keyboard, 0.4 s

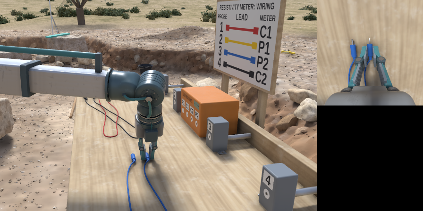R -32 392 773, -6 94 34, 98 0 18, 12. Base. Camera 411, 0 30 95, 100 0 0

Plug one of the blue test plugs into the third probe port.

> d10 r26 w6 e8 x11
